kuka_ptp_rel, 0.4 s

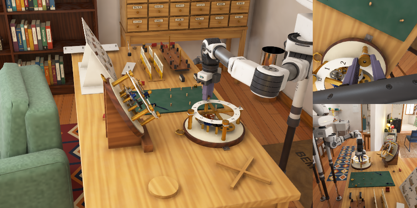R joints -50 98 85 133 81 89 -33, 576 -99 109, 0 1 -100, -77 -64 -1, 26. Torso joints 604. Base. Camera 1021 1296 848, -14 -87 -48, -99 15 2

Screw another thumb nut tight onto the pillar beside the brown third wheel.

PTP_REL {A1 0.21, A2 -2.61, A3 -1.04, A4 -0.16, A5 0.91, A6 2.45, A7 46.52}
GRIP(0.3)
